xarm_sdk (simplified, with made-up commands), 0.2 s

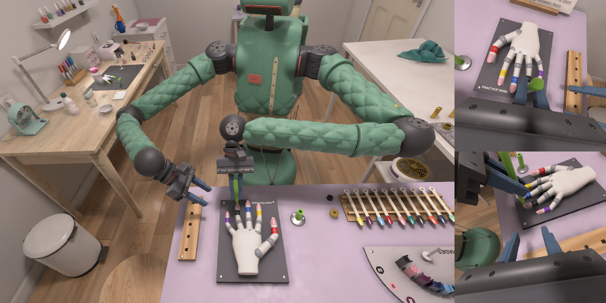R 799 -87 72, -7 70 -71, 99 11 0, 45. L 786 16 93, 61 16 -78, 25 -97 0, 12. Base. Camera 1156 131 675, -67 -24 -71, -27 96 -7
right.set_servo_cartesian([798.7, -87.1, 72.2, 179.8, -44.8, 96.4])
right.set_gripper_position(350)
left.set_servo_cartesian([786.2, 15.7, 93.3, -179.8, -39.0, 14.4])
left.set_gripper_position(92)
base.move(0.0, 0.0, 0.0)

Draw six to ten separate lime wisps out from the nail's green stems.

right.set_servo_cartesian([798.6, -87.1, 72.0, 179.8, -44.8, 96.4])
left.set_servo_cartesian([784.5, 15.5, 90.8, -179.8, -38.9, 14.5])
left.set_gripper_position(0)
